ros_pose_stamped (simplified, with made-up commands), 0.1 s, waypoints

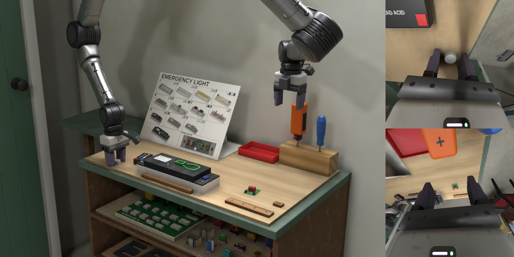R 388 -233 256, 0 0 -100, 17 -98 0, 68. L -11 226 25, 0 0 -100, -99 -17 0, 40. Base. Camera -922 -1266 737, 62 72 -33, 76 -65 -1
right_pose: {position: {x: 0.3883, y: -0.2332, z: 0.2560}, orientation: {x: -0.996, y: -0.088, z: 0.000, w: 0.000}}
right_gripper: {position: 0.0682}
left_pose: {position: {x: -0.0107, y: 0.2263, z: 0.0251}, orientation: {x: 0.765, y: -0.644, z: 0.001, w: 0.002}}
left_gripper: {position: 0.0397}
base: {forward: 0.0000, left: 0.0000, turn_left: 0.000}

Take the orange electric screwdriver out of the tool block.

right_pose: {position: {x: 0.3872, y: -0.2329, z: 0.2556}, orientation: {x: -0.996, y: -0.088, z: 0.000, w: 0.000}}
left_pose: {position: {x: -0.0111, y: 0.2271, z: 0.0257}, orientation: {x: 0.763, y: -0.647, z: -0.002, w: -0.001}}
base: {forward: -0.0001, left: 0.0003, turn_left: -0.001}
